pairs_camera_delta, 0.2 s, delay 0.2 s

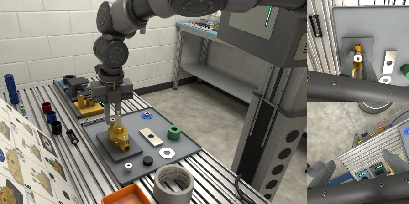R -60 -315 980, -6 88 48, 29 47 -83, 110. L -122 51 700, -6 88 47, 94 -11 32, 19. Base. Camera 1325, 6 -88 -48

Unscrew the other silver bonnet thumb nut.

R: position x=+0 y=+0 z=+0 | L: position x=+0 y=+0 z=+0 rotation rx=+3.5 ry=-49.5 rz=-26.7 grip=-18 | base forward=+0 left=+0 turn_left=+0.0
